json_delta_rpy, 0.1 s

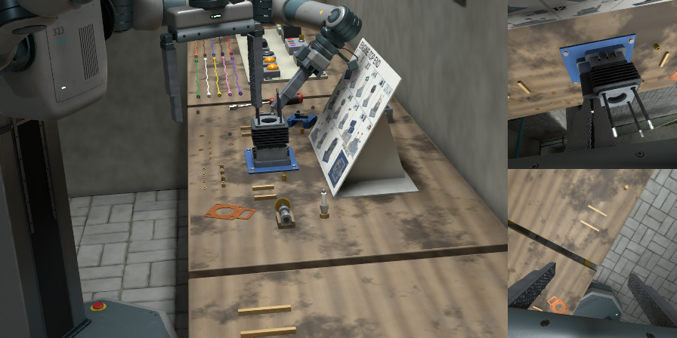R 732 -405 348, 0 1 -100, -64 -77 0, 128. L 520 273 133, -54 -40 -74, 52 -85 8, 6. Base. Camera 1372 -1528 734, -43 83 -36, 90 44 -6

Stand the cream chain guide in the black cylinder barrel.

{"left": {"position": {"x": -0.9, "y": -1.0, "z": 0.1}, "rotation": {"roll": 0.5, "pitch": -0.5, "yaw": -0.4}, "grip": 0.00}}
